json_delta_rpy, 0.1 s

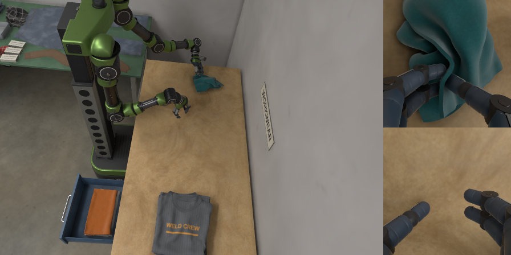R 484 -121 934, 11 0 -99, -85 -52 -9, 40, tips 0 -29 145, 12 28 147, -12 28 146. L 627 327 860, 37 -44 -82, -41 -87 29, 0, tips 0 5 141, 12 -10 144, -12 -8 144. Base. Camera 383 -1261 2432, 9 56 -82, 99 -1 10

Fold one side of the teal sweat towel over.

{"left": {"position": {"x": 0.2, "y": 0.2, "z": -0.3}, "thumb": {"thumb_x": 0.0, "thumb_y": -1.0, "thumb_z": 0.3}, "index": {"index_x": 0.0, "index_y": 1.5, "index_z": -0.2}, "middle": {"middle_x": 0.0, "middle_y": 1.2, "middle_z": 0.2}}}
